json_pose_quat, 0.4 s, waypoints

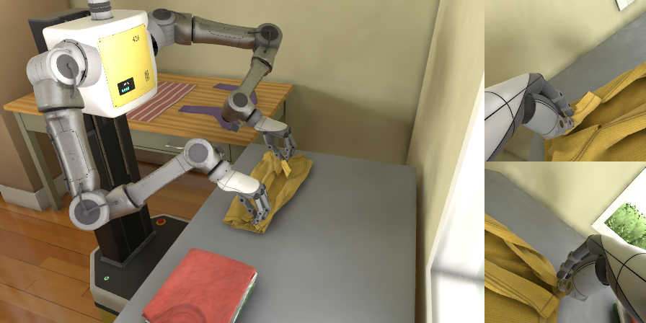R 638 -188 47, 20 1 -98, 98 5 20, 0, tips 18 46 133, 25 61 135, 7 59 134, -11 55 131. L 608 103 59, 26 4 -97, -96 -14 -26, 0, tips 18 -45 133, 25 -59 136, 7 -59 135, -11 -53 131. Base. Camera 969 -893 700, -39 76 -53, 90 43 -5
{"right": {"position": [0.638, -0.188, 0.047], "rotation": [0.070, 0.686, 0.721, 0.070], "gripper": 0.000, "thumb": [0.018, 0.046, 0.133], "index": [0.025, 0.061, 0.135], "middle": [0.007, 0.059, 0.134], "ring": [-0.011, 0.055, 0.131]}, "left": {"position": [0.608, 0.103, 0.059], "rotation": [0.098, -0.750, 0.648, -0.086], "gripper": 0.000, "thumb": [0.018, -0.045, 0.133], "index": [0.025, -0.059, 0.136], "middle": [0.007, -0.059, 0.135], "ring": [-0.011, -0.053, 0.131]}, "base": [0.000, 0.000, 0.000]}

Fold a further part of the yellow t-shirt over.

{"right": {"position": [0.634, -0.187, 0.042], "rotation": [0.071, 0.686, 0.720, 0.076], "thumb": [0.018, 0.055, 0.129], "index": [0.023, 0.053, 0.132], "middle": [0.007, 0.058, 0.134]}, "left": {"position": [0.603, 0.103, 0.052], "thumb": [0.019, -0.056, 0.130], "index": [0.023, -0.051, 0.132], "middle": [0.006, -0.056, 0.134], "ring": [-0.011, -0.054, 0.131]}}
